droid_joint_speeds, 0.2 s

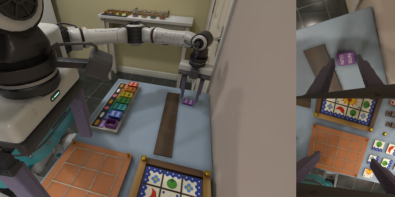R joints 123 52 -83 119 -55 108 -107, 318 -209 224, 0 0 -100, 0 -100 0, 128. L joints 88 35 -80 63 -96 97 -76, 587 277 34, -1 0 -100, 97 -25 -1, 55. Torso joints 243. Base. Camera 474 -357 504, -9 78 -62, 99 14 3

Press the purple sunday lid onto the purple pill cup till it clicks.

[0.00, 0.00, 0.00, 0.00, 0.00, 0.00, 0.00, 0.00, -0.03, 0.00, -0.01, 0.00, -0.01, -0.03, 0.00, 0.57, 0.000, 0.000, 0.000, 0.00]
